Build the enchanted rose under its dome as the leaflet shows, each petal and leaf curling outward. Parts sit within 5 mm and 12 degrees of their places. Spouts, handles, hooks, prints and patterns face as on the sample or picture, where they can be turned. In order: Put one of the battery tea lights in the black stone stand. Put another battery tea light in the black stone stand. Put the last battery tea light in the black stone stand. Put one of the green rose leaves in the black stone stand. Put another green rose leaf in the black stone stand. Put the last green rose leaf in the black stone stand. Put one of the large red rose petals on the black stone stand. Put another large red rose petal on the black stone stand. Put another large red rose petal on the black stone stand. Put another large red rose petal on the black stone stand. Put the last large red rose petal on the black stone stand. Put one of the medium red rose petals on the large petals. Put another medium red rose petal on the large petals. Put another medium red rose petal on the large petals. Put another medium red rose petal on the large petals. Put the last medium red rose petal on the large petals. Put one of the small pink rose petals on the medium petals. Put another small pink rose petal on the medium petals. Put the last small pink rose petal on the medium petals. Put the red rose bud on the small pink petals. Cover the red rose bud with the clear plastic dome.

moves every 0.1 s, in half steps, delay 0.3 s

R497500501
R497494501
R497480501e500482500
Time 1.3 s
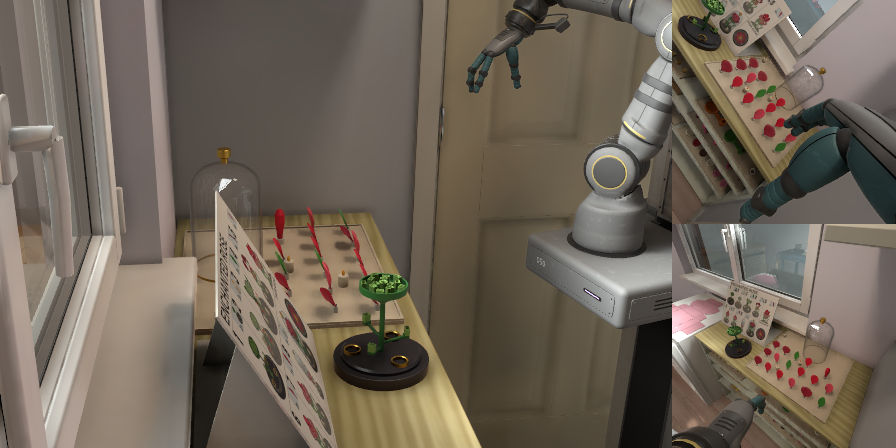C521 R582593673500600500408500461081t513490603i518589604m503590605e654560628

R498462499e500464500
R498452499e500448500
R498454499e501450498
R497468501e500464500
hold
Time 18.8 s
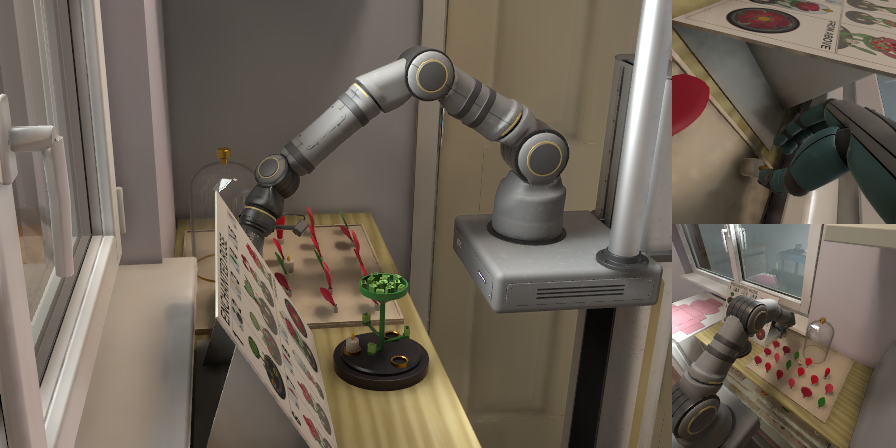C521 R458663579458591502495500400028t513519605i518559605m504560605e540576623

R495510501
R489520503
R485532503
R482536503
R483536502
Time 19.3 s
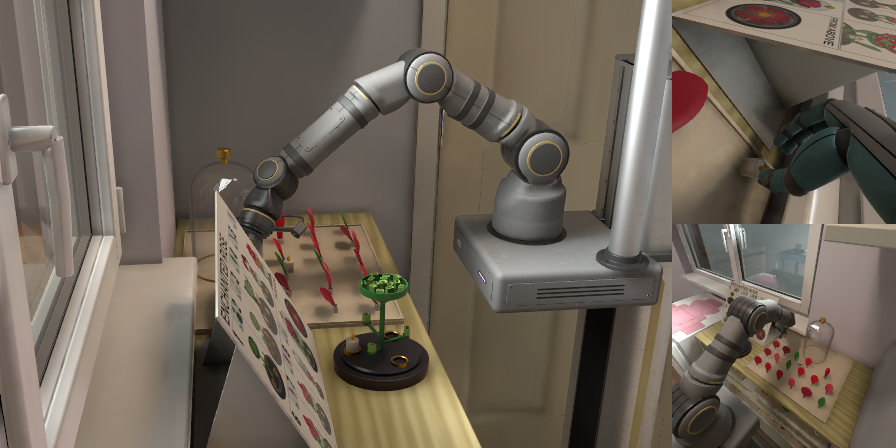C521 R457664578458591502495500400028t513519605i518559605m504560605e539578622

R485530503
R490520501
hold
hold
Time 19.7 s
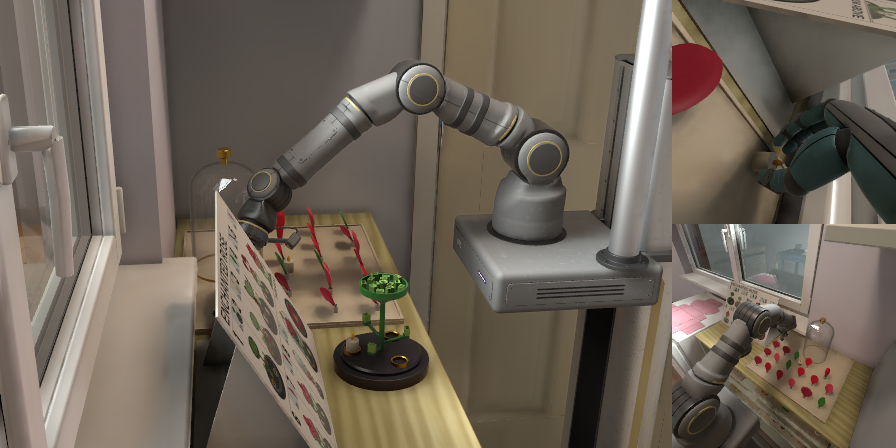C521 R455669579458591502495500400028t513519605i518559605m504560605e536582622

Rt500503500i500497500m500498500
Rt500505500i500495500m500496500
Rt500505500i500495500m500496500
Rt500505500i500495500m500496500
Rt500504500i500495500m500496500
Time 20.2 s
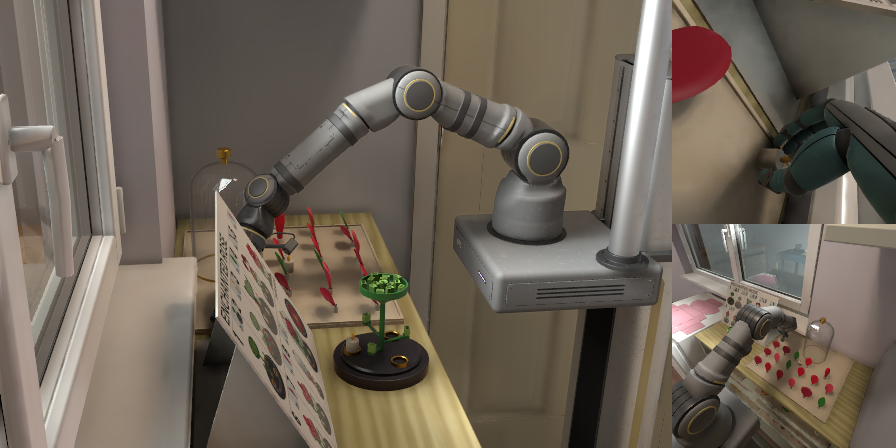C521 R454671579458591502495500400026t513520605i518558605m504559605e535585622

Rt500502500i500498500m500496500
Rt500499500i500500499m500496501
Rm500495500
Rt500505499i500496500m500500499
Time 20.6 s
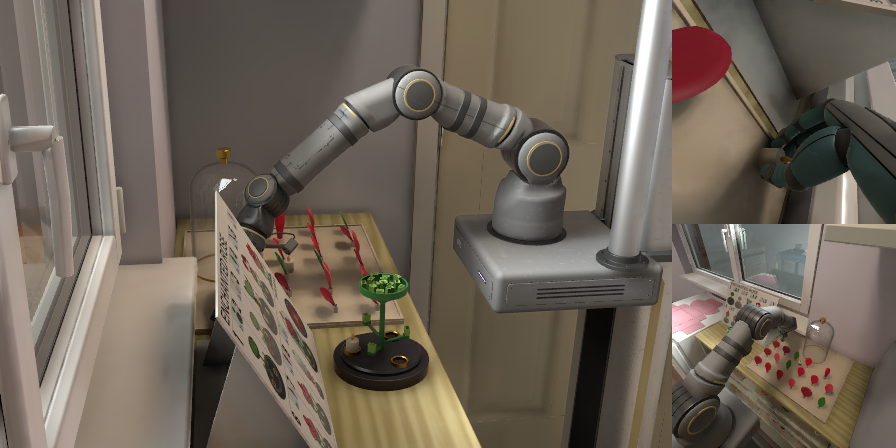C521 R454671579458591502495500400017t513524605i518554606m504554605e535585622

Rt501510498i500494499m500500499
Rt501511497i500494499
R499494502m500498499
R499484502i499494498
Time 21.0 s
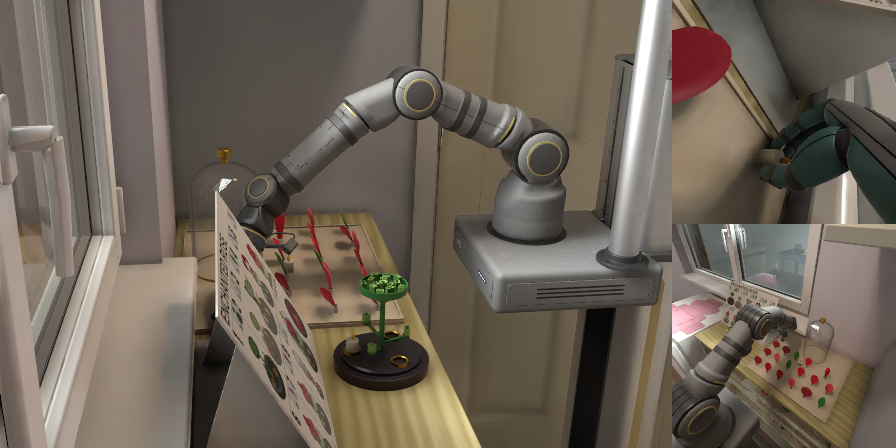C521 R454671579458591502495500400016t513523605i518553605m504551606e535585622

R499472502t501508498i499493498m500497499
R502460501
R502460501
R501466503
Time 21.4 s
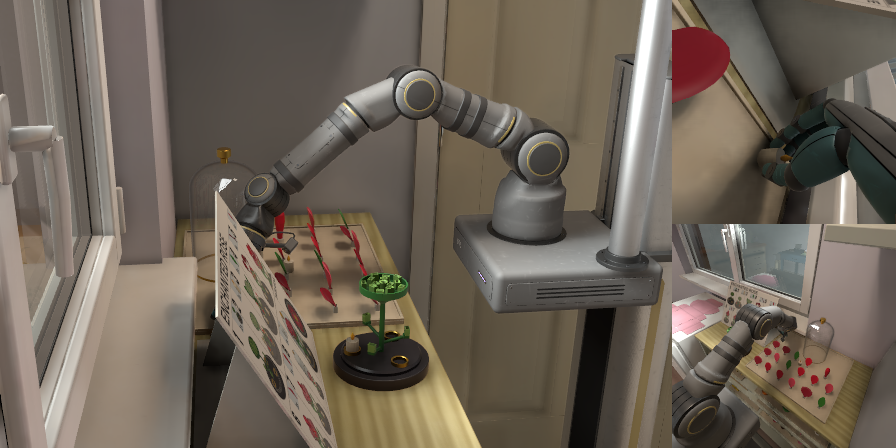C521 R454670579458591502495500400014t512526604i518552606m504552605e535584622

R499478502498500499500
hold
R500494500
hold
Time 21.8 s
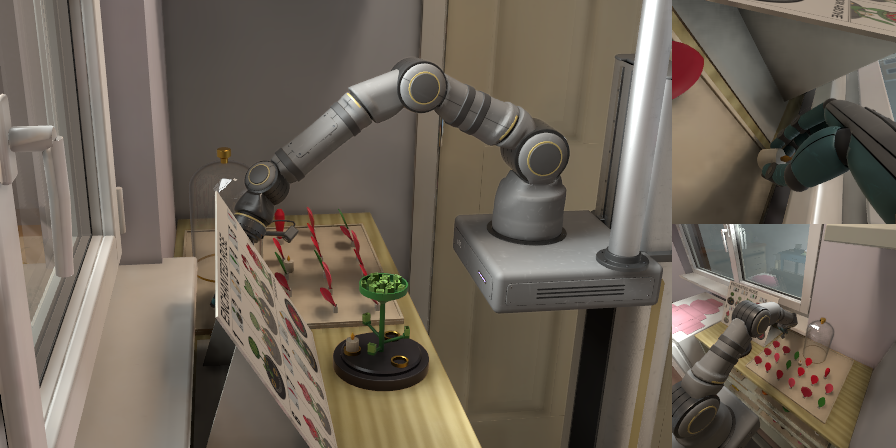C521 R454665579457590502495500400014t512525604i518552606m504552605e537581622

hold
hold
R515492506
R532484512499500497500
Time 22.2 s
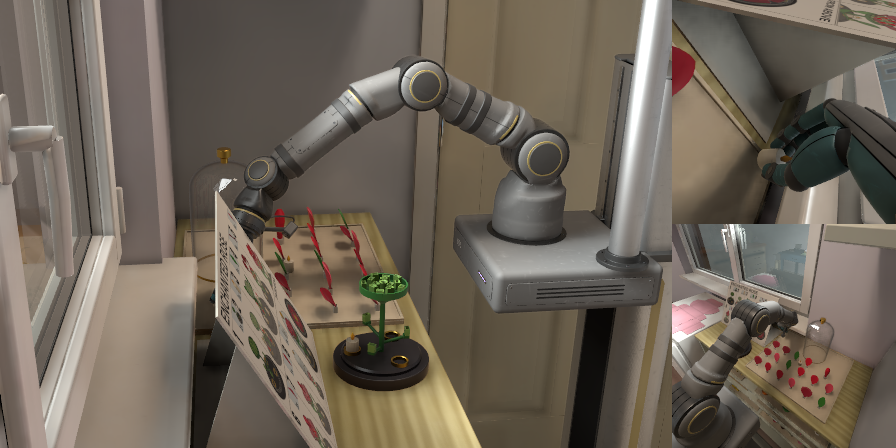C521 R454663579458591502495500400014t512525604i518552606m504552605e537580622

R561468522497500494500
R588456528496500491500e556424519
R612442530497500489500t502510498i499492498e578408520
R627434528500500488500t502511497i499492497
R637428519504502489500t502512497i499491497m500497499
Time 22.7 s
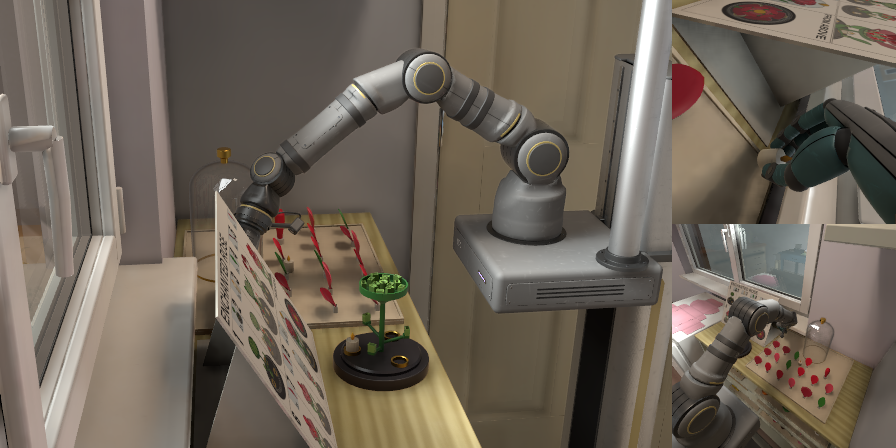C521 R458661580459591501495499400014t512525604i518552606m504552605e540576624

R640426505511502490500
R637424480521506491500
R629426453529508494500i500491497
R619430423530512497500
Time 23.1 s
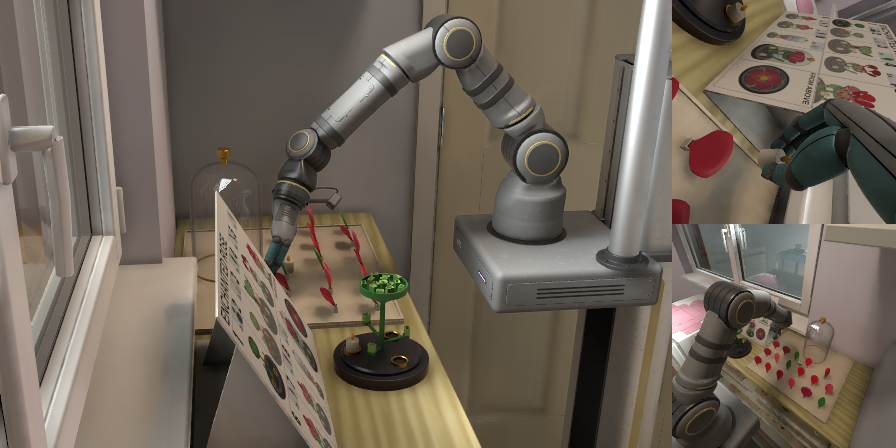C521 R477651584464593501495499400014t512525605i517552605m504552605e554561627

R609438404525518496500
R603444391514526496500
R598450383503534495500
R597456381491540492500
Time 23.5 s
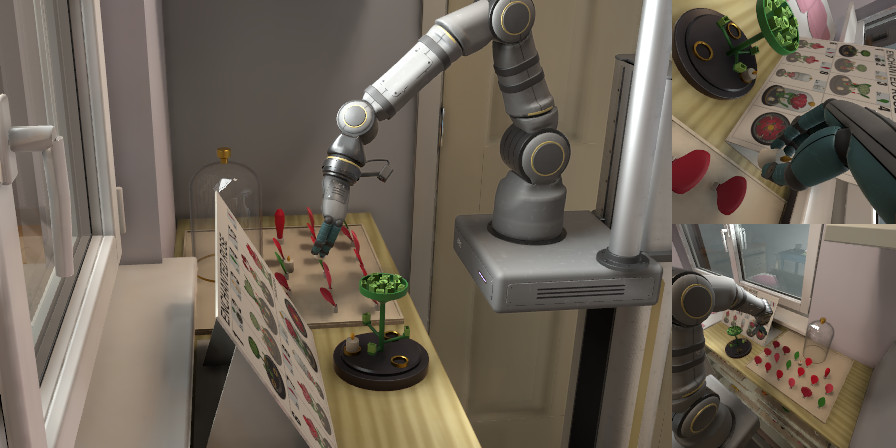C521 R498640579467593515491512401014t512526605i518552605m503552605e575551625

R594462379483544490500
R592474378476548493500
R588492380473550496500
R575532391474552505500
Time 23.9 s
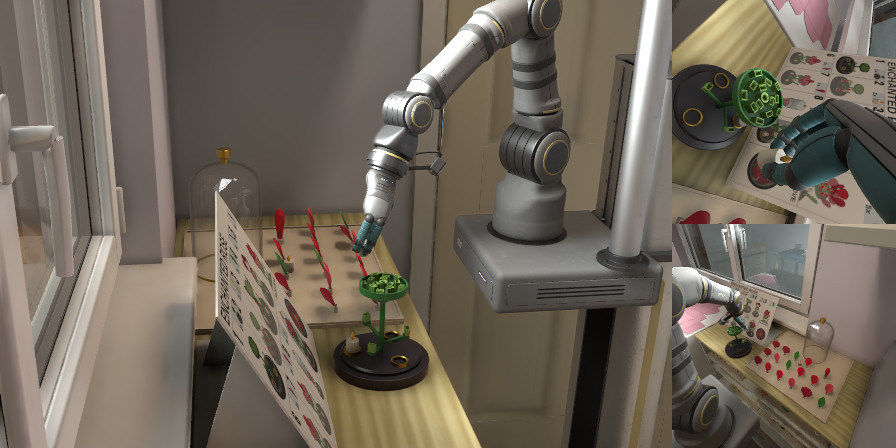C521 R515631561473593524476518405014t512526605i518552605m503552605e584549623

R554574411479550513500
R524614442489542519500
R496636475497530521500
R476638502505520519500
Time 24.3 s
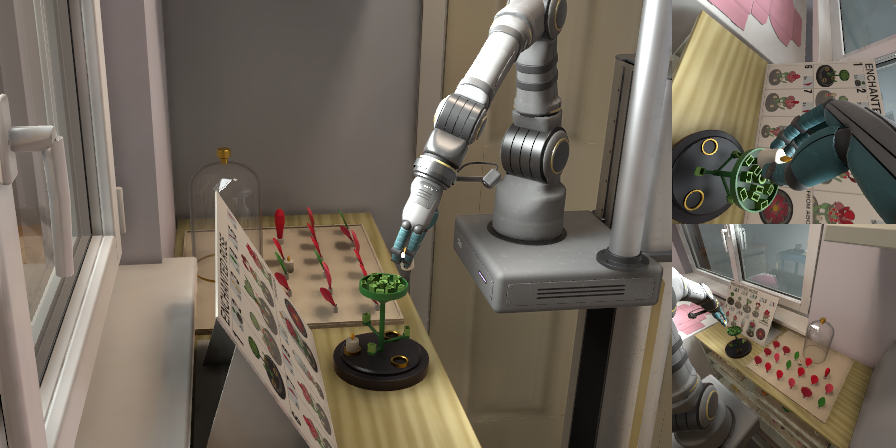C521 R531631540481596518448506415014t512526605i518552605m503552605e584550616

R467626518509512517500
R469598521509508512500
R475570520508504509500
R486540513t501508498i499493498m500498499
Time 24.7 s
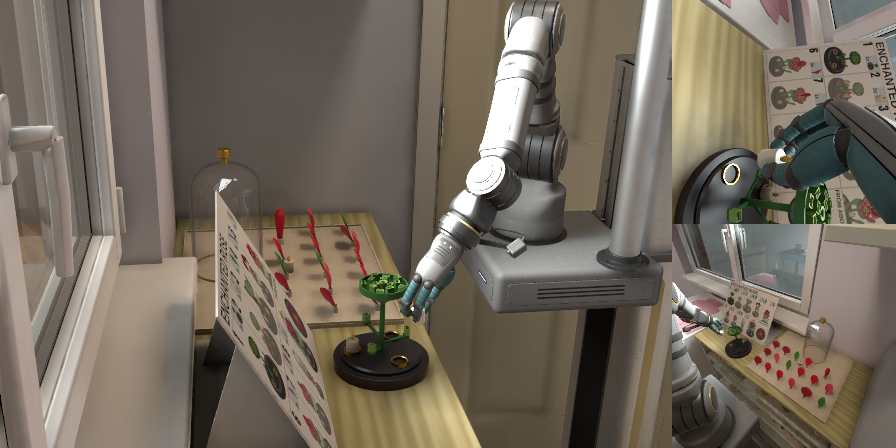C521 R532649535474595520435499424014t512526605i518552605m503552605e582555604

hold
hold
R498500503
hold
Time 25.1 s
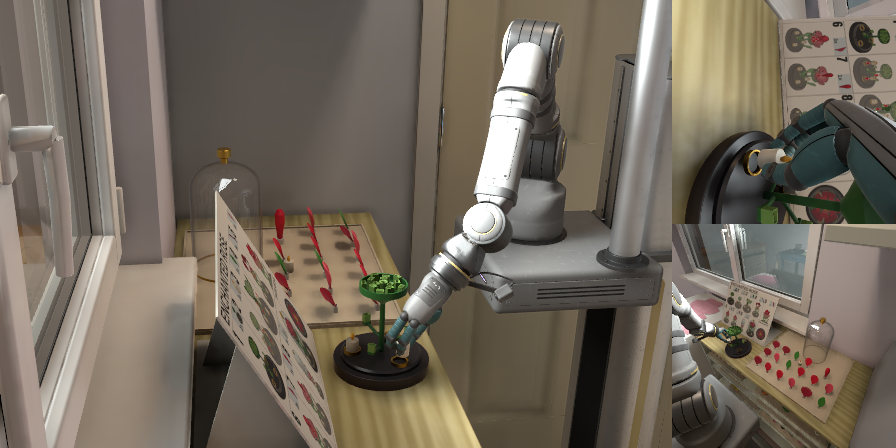C521 R528663538469592526432498426014t512525605i518552606m503552605e579561594

hold
R498502503
R500504504
R500508504
R500510504
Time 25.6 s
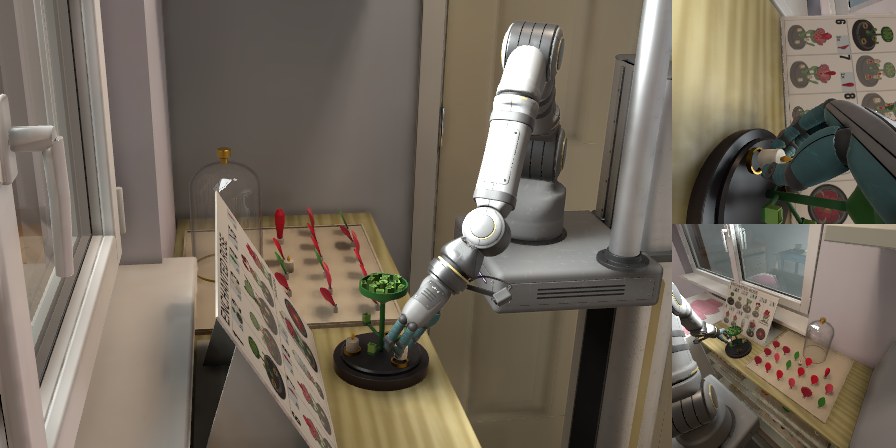C521 R528664538469591526432498426014t512525605i517552606m503552605e579561594

R498510503
R499510502
R499508502499502502500
R499504502
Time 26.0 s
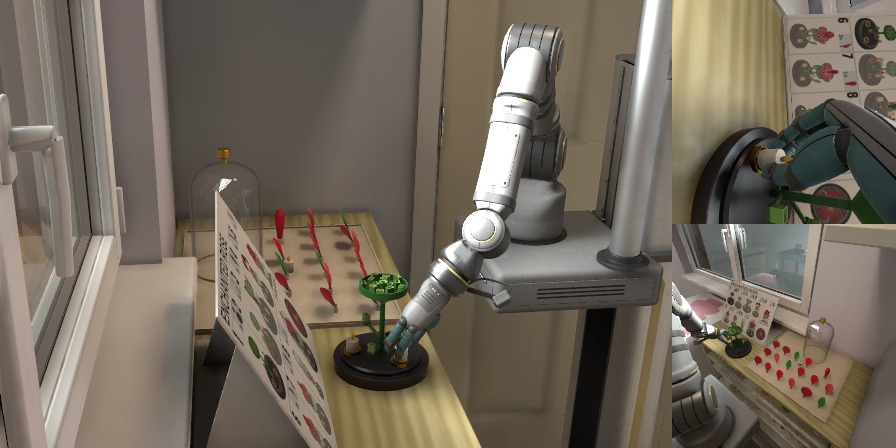C521 R528665538469591526432498426014t512525605i517552606m503552605e579562593

hold
hold
hold
Rt500504499i500496499m500499500
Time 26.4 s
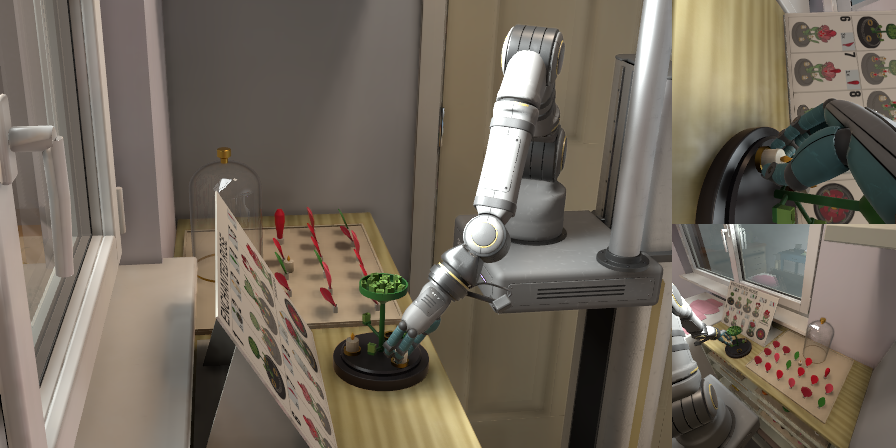C521 R528666538469591526432498427014t512525605i517552606m503552605e579562592

Rt499500500i500499500m500499500
Rt500499500i500501500m500501500
Rt500499500i500502500m500502500
Rt501498500i500503500m500503500
Rt500497500i500503500m500503500
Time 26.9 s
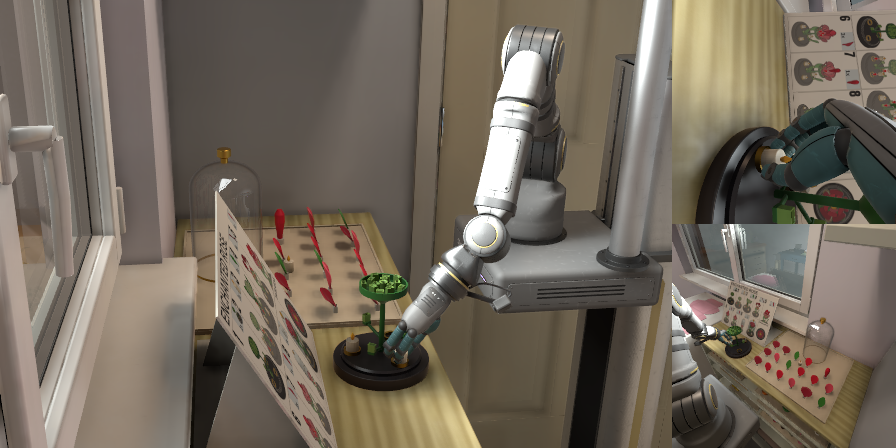C521 R528666538469591526432497427015t512524605i517553606m503552605e579562592

Rt500497500i500504500m500503500
hold
Rm500502500
Rt501500500
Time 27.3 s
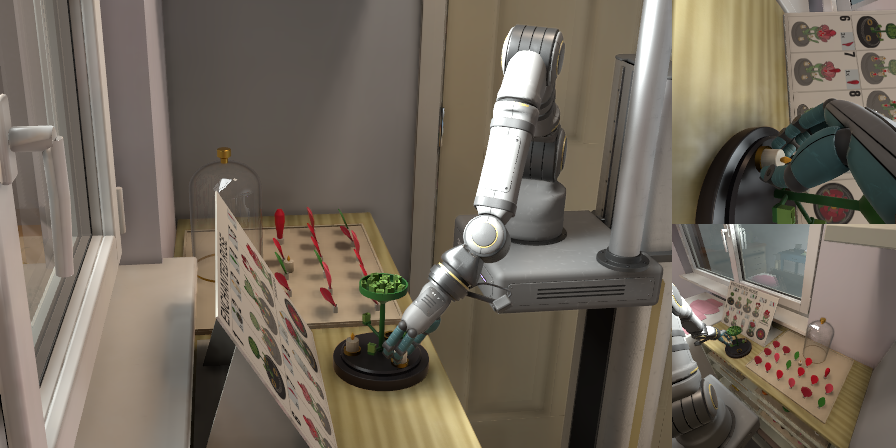C521 R528666538469591526432497427020t512522605i517555606m503555605e579562592

Ri500499500
hold
R503490499
R507474495
R514448487
R523416481
R522388478498498499500t500499500i500502500m500502500
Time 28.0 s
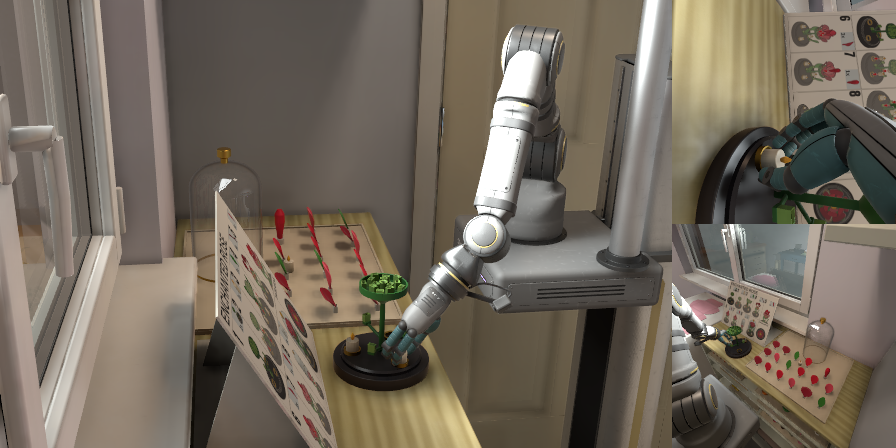C521 R528666538469591526432498427024t513520605i517557606m503558605e579562592

R516362481499496497500
R492356498499492497500
R460360521499488497500
R424384546499484497500
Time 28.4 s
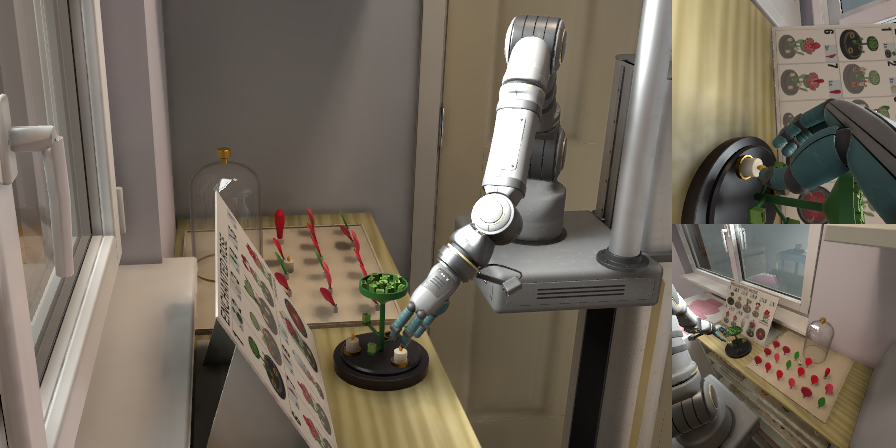C521 R531655535469591526432497427025t513520605i518558606m503558605e581558598

R395414566499480497500
R375446580499478497500
R367470589498478499500
R366486598498478499500
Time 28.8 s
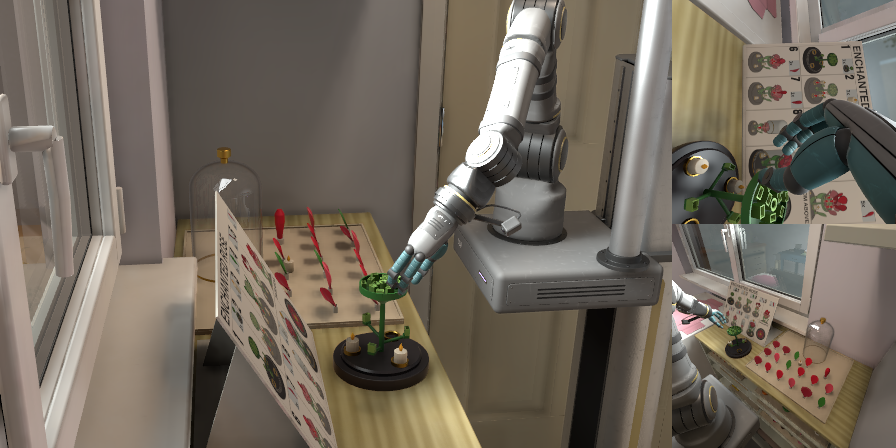C521 R525631538469592523437498422027t513520605i518559606m503560605e583551614

R371494606498476499500
R380502615500472500500
R390508626501468503500
R404514636501464505500
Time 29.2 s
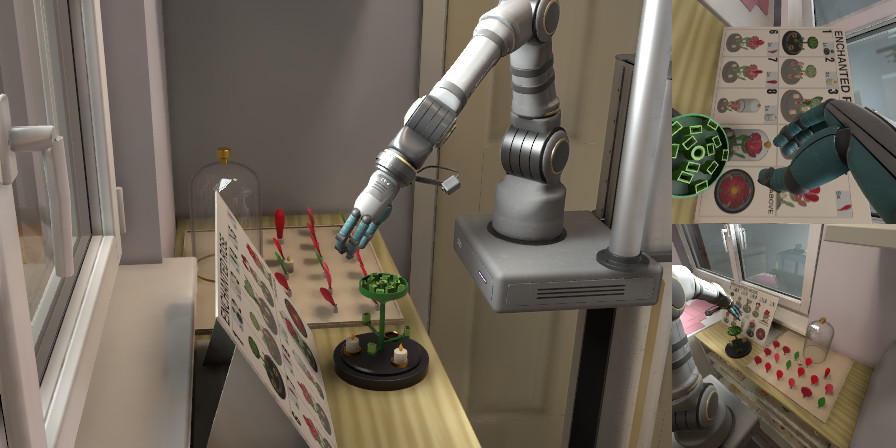C521 R507626550468593519446498416027t513520605i518559606m503560605e581550618

R420520645501462505500
R437526651502458508500
R455532657501454510500
R474536661503452511500
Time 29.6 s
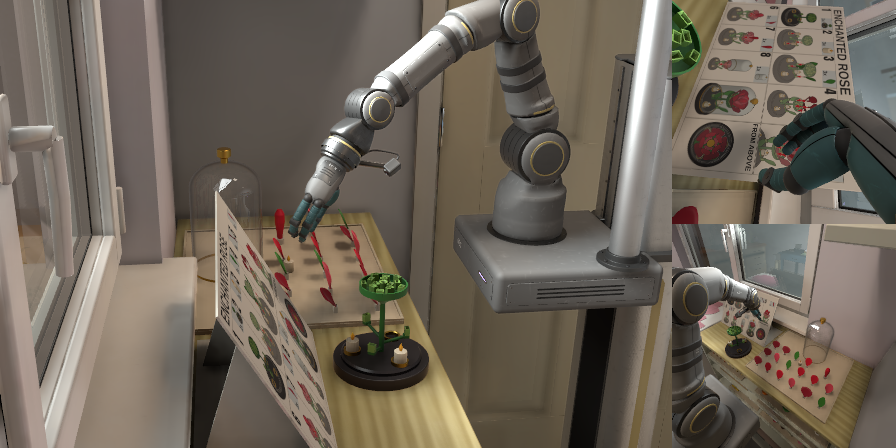C521 R487628571465593513463499407027t513520605i518559606m503560605e571552628

R489540662502452513500e481520579
R505544663501450514500e488522576
R518550661501450514500
R527560652501452514500
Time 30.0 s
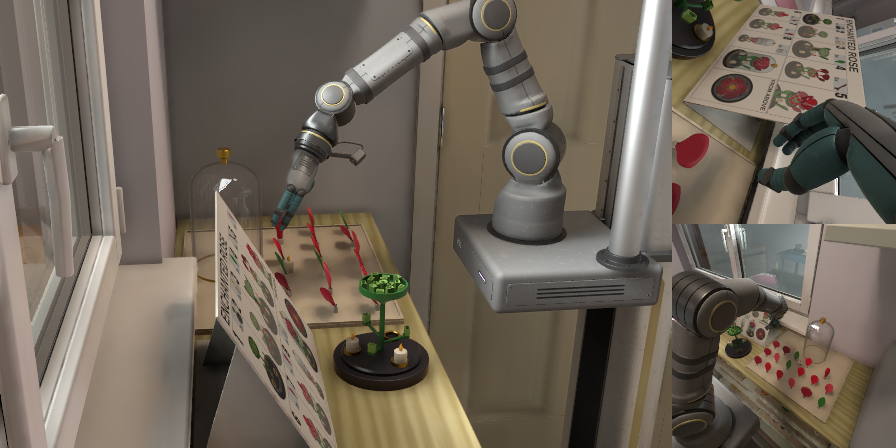C521 R480633596458591504487499401027t513520605i518559606m503560605e566554641

R531574641501454514500
R529592614500462512500
R521608579500474507500
R513606545500486504500
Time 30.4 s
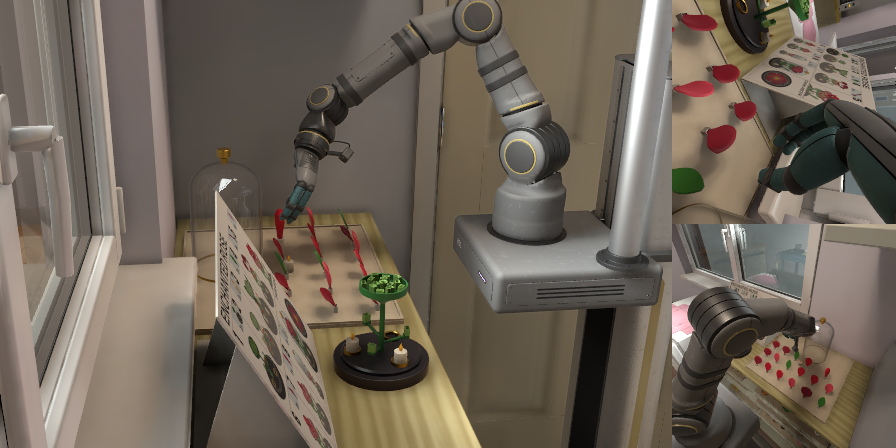C521 R481640618452588494511499401027t513520605i518559606m503560605e565558651

R507588520
R502558508
R501530503e491520516
R500512500e497510510
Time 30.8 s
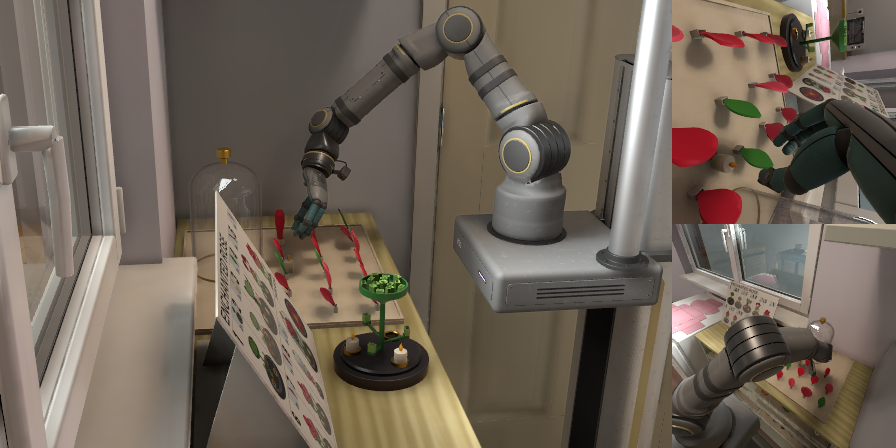C521 R485658633449585484529499404027t513520605i518559606m503560605e559568664

hold
hold
hold
hold
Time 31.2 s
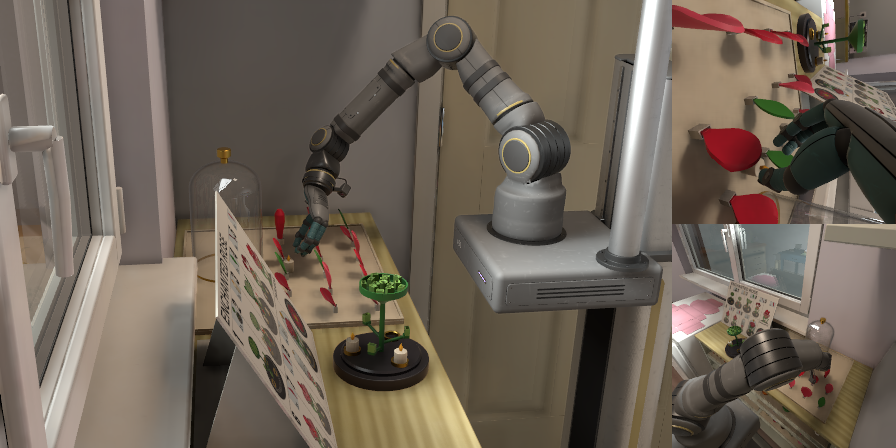C521 R485664634449585484529500404027t513520605i518559606m503560605e558571666

hold
hold
R498500499
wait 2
R493508496
R487518495e488520509
R481528493e481532517
R478534494e478536517
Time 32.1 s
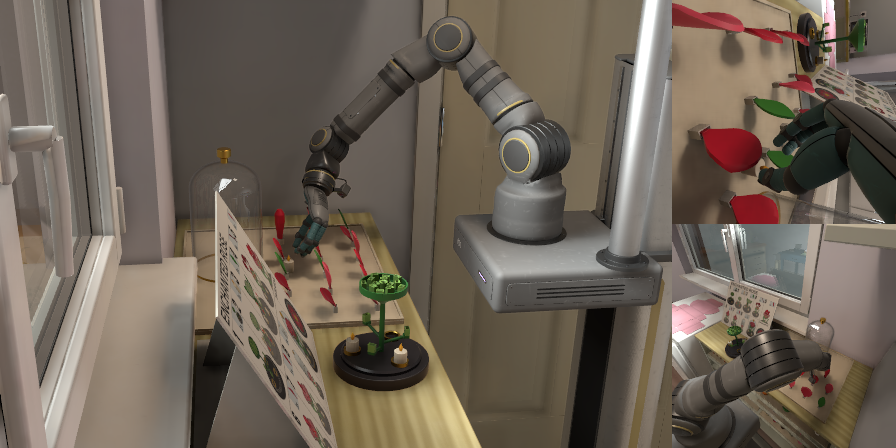C521 R485664633449585484529500404027t513520605i518559606m503560605e558571666

R478532494e479536516
R482530494e481532512
R489520496e488524509
hold
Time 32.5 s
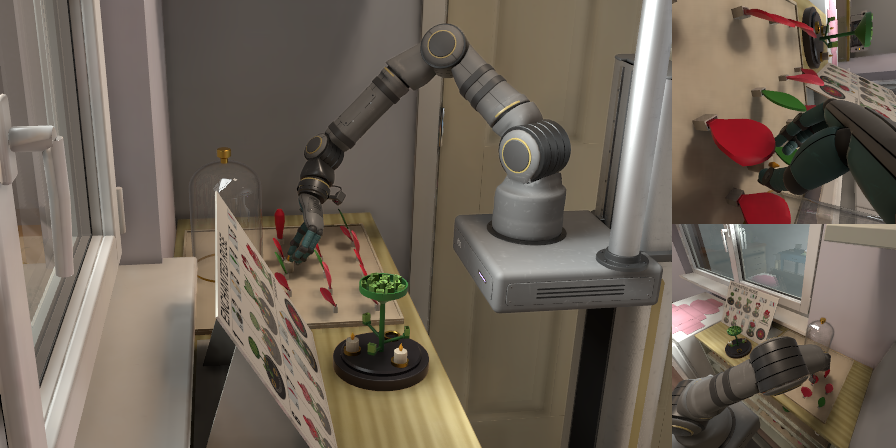C521 R482668632449585484529500404027t513520605i518559606m503560605e555575668

hold
Rt500505500i500495500m500497500
Rt500507499i500493499m500495500
Ri500493499m500495500
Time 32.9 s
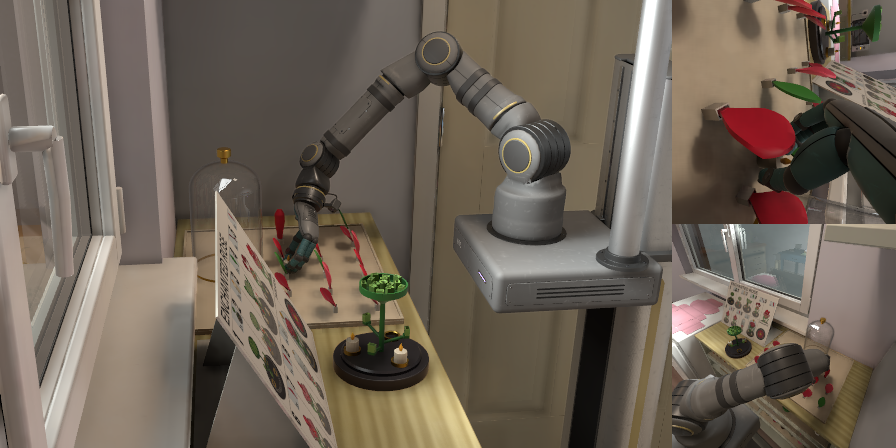C521 R481671632449585484529500404027t513520605i518559606m503559605e553579670

Rt500506500i500494500m500495500
Rt500499500i500499500m500495500
Rt500499500m500495500
Ri500500499m500494500
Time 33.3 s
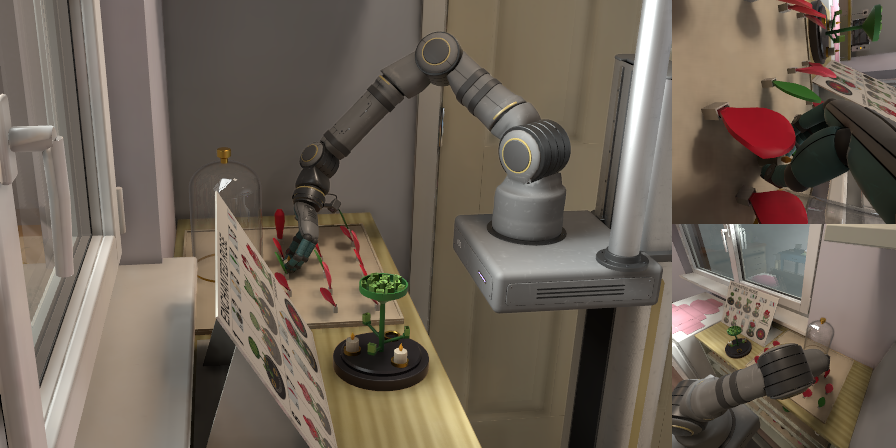C521 R480671632449585484529500404017t512525605i518554606m503554605e553579670

Rt501507498i500495499m500500499
Rt501513497i500492498m500500499
Rt501510498i500494499m500501499
Rt500509498m500498499
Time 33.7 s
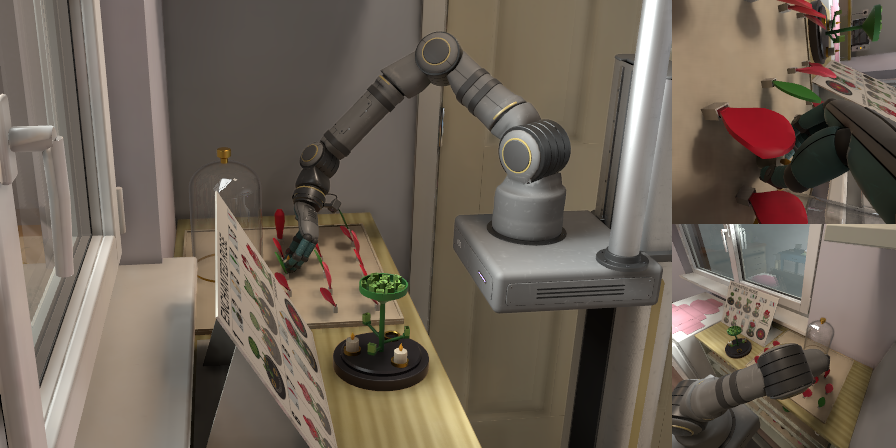C521 R480671632449585484529500404016t512523605i518553605m503550606e553579670

R498494499t501509498i499493498
R498484499
R497472501
R499462502
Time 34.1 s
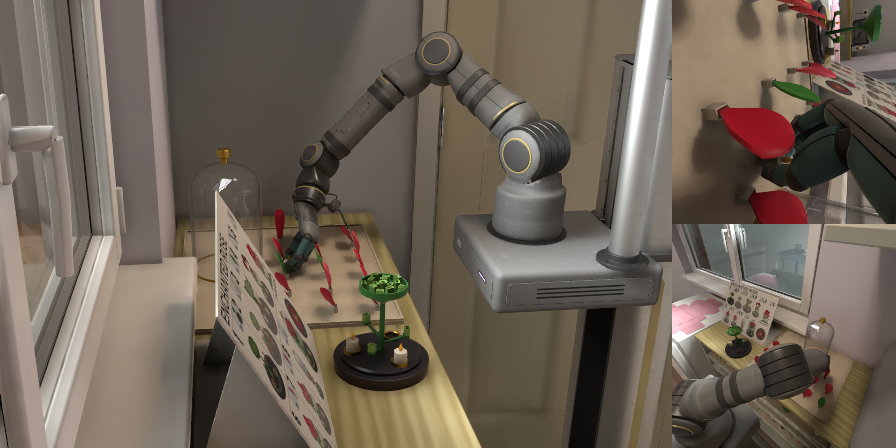C521 R480671632449585484529500404014t512525605i518552606m503552605e553579670

R500462500
R500466500
R500478500
hold
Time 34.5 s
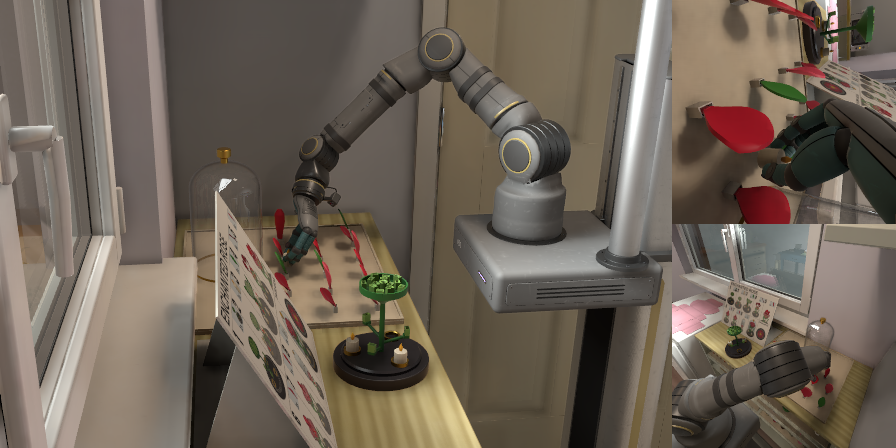C521 R480667632449585484529500404014t512525605i518552606m503552605e554577669

hold
hold
hold
R500480500
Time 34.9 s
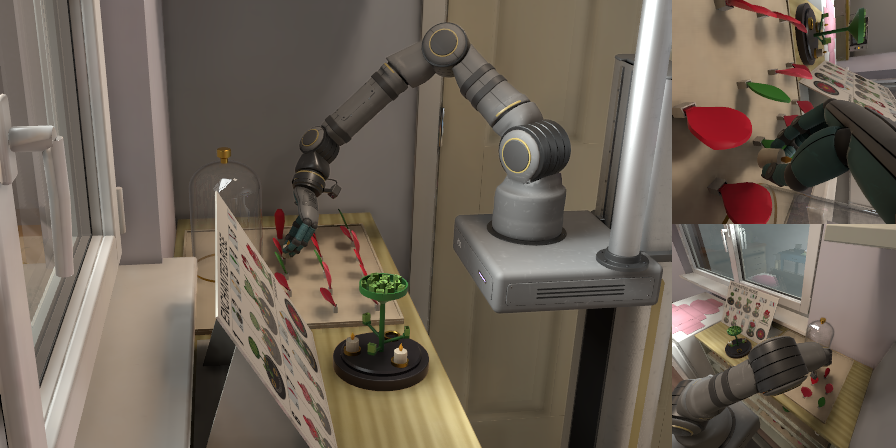C521 R480663632449585484529500404014t512525605i518552606m503552605e556574668

R505462496501498498500
R525448473501490498500
R549444443499480497500
R575446414500470496500
R592448398499464495500
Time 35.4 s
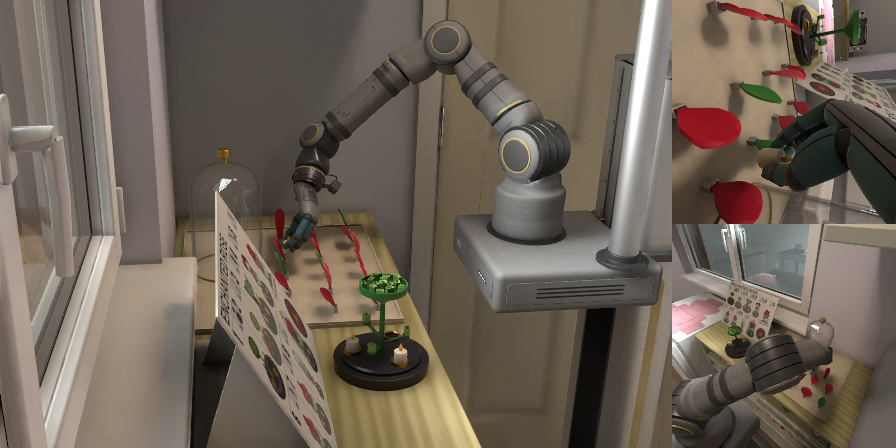C521 R481659631449585484530500405014t512525605i518552606m503552605e557571667

R599450389499460495500t501510498i500492498
R604452385499460495500t501511497i500491497m501497498
R605452383501458494500t501512497i500490497
R604452385501458494500
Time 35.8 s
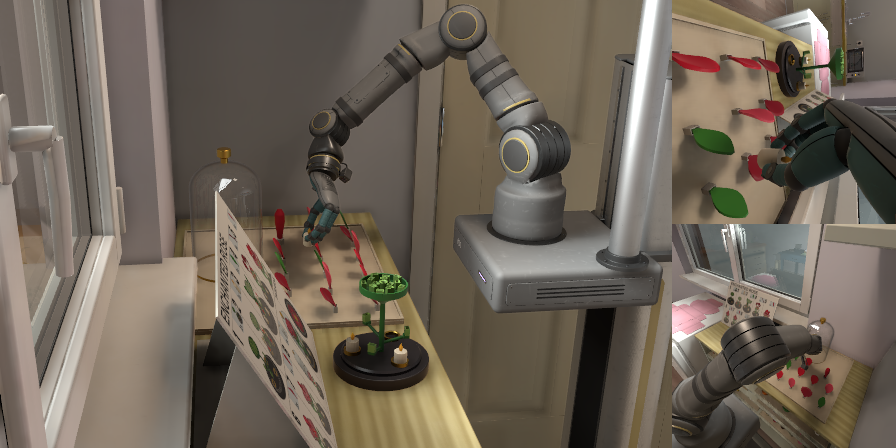C521 R493651618454586477544499410014t512525605i518552606m503552605e562565662

R603454382501458494500i499491497
R600460380501460494500t502512496
R594482374501460494500
R583506370501462494500
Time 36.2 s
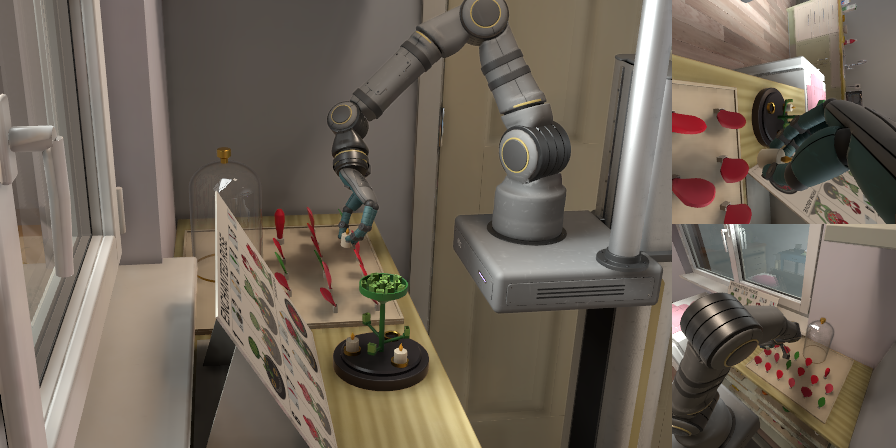C521 R510643599463587468563498423014t512525605i519551606m504552605e568557653

R557546374500468496500t503510497i499492497m500497499
R531580384499476497500t503511497
R505604404499486497500t503512497i499491497
R489610424
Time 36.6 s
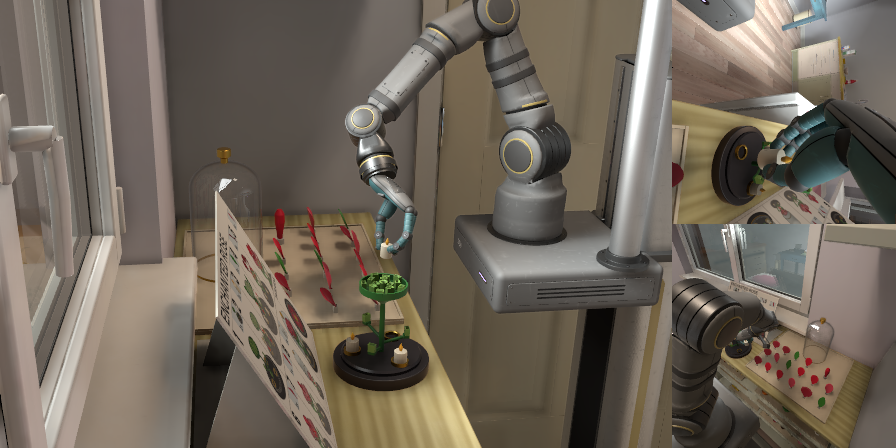C521 R526642576474589461580497440014t512525604i518551606m504552605e567555645

R483596446500498500500
R484572468
R488542484
R494520494
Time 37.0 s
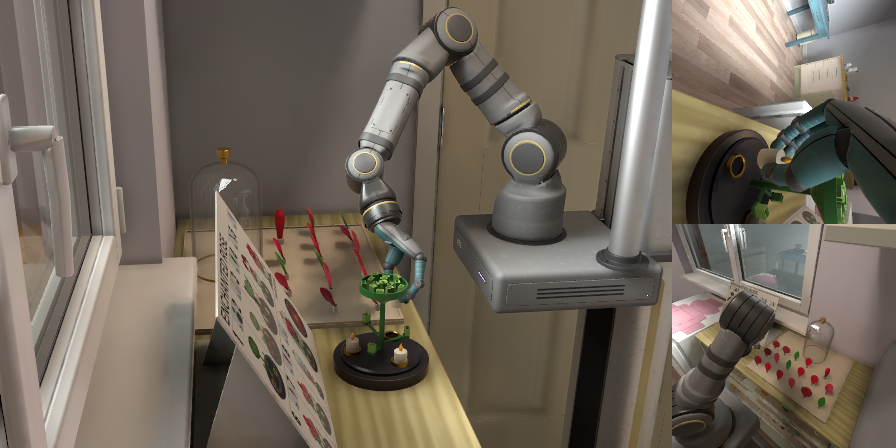C521 R527658561479589459584495446014t513525605i518552606m504552605e548567642

Rt501509498i500493498m500499500
hold
hold
hold
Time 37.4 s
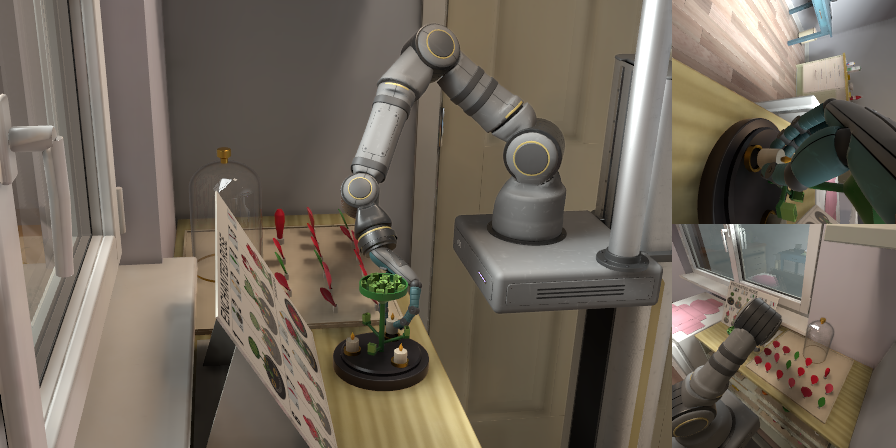C521 R525664559478589460584496445014t513525605i518552606m504552605e544571640

hold
R499498502
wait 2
R498502503498500499500
R498506503497498498500
R500512504
R500514504
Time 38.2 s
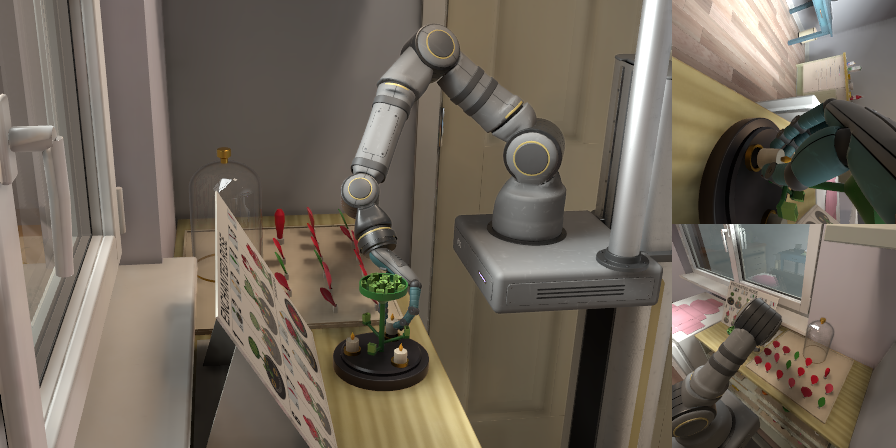C521 R525664559478589460584496445014t513525605i518552606m504552605e544571640

R499510502498500499500
hold
hold
R499500502
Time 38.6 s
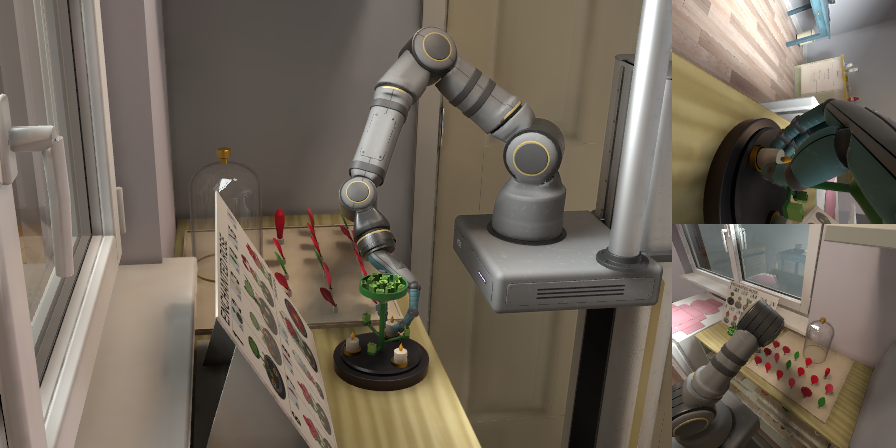C521 R525666560479588458584495446014t513525605i518552606m504552605e542573641

hold
hold
Rt501504499i499496499m500499500
Rt500499500i500499500m500499500
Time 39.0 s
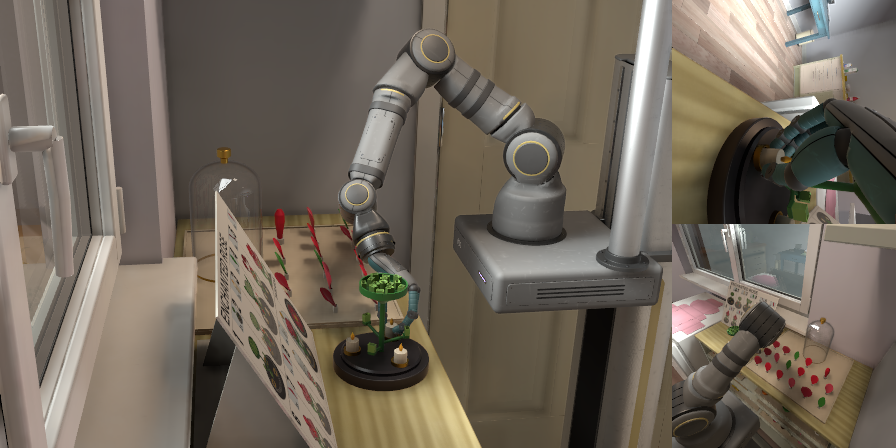C521 R525666560479588458584494446014t512525605i518552606m504552605e542574641

Ri500501500m500501500
Rt500499500i500502500m500502500
Rt500498500i500502500m500503500
Rt500497500i500503500m500503500
